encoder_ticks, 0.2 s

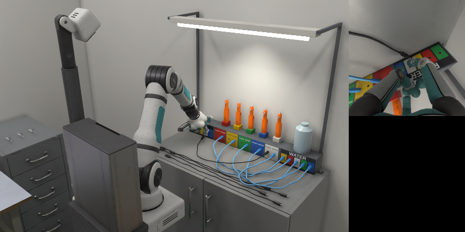R joints -26 29 100 -18 17 24, 688 280 56, 55 17 -82, 78 24 57, 39, tips 0 28 100, 14 -5 147, 16 22 108, -16 22 108, -14 -4 146. Torso joints 528. Base. Camera -586 -856 875, 63 67 -39, 72 -70 -3
1753,2379,3184,1843,2242,2326,39,0,28,100,14,-5,147,16,22,108,-16,22,108,-14,-4,146,528,0,0,2048

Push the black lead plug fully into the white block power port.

1757,2403,3191,1842,2209,2316,39,0,28,100,13,-5,146,16,22,109,-16,22,108,-14,-5,146,528,0,0,2048
